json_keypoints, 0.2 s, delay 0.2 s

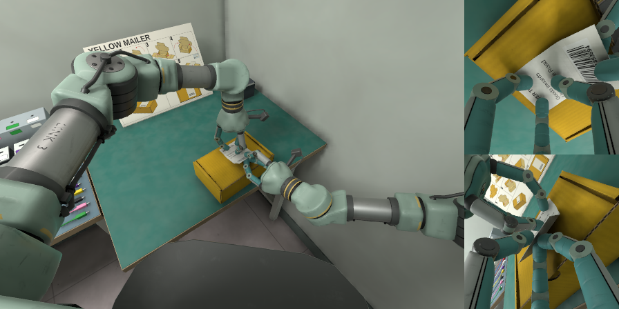R 525 11 893, 67 70 -24, -17 -18 -97, 4, tips 0 -19 147, 6 0 145, -5 0 146. L 581 65 889, -6 -3 -100, -78 -62 7, 27, tips 0 22 146, 19 -10 146, -19 -10 146. Base. Head 7 50. Camera 101 9 1423, 64 8 -77, 13 -99 0
{"right": {"points": [444.8, -73.4, 922.1, 526.9, 13.2, 904.7, 522.9, 8.9, 881.2], "thumb": [0.0, -19.3, 147.2], "index": [6.3, -0.3, 144.8], "middle": [-4.7, -0.2, 145.7]}, "left": {"points": [588.4, 68.7, 1008.4, 563.0, 50.0, 890.2, 599.6, 79.2, 887.1], "thumb": [0.0, 21.5, 146.5], "index": [18.6, -10.3, 146.1], "middle": [-19.0, -10.1, 146.2]}, "base": [0.0, 0.0, 0.000], "head": [0.126, 0.869]}

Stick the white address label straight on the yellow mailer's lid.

{"right": {"points": [444.4, -74.5, 922.0, 527.3, 12.9, 909.3, 521.6, 7.0, 876.4], "thumb": [0.0, -28.5, 146.7], "index": [-5.9, -3.9, 138.2], "middle": [8.9, -5.2, 137.1]}, "left": {"points": [587.8, 69.0, 1000.0, 559.0, 48.4, 882.2, 601.0, 81.9, 878.4], "thumb": [0.0, 25.0, 147.8], "index": [19.7, -13.3, 147.3], "middle": [-19.5, -15.6, 148.1]}, "base": [0.0, -0.1, 0.000]}
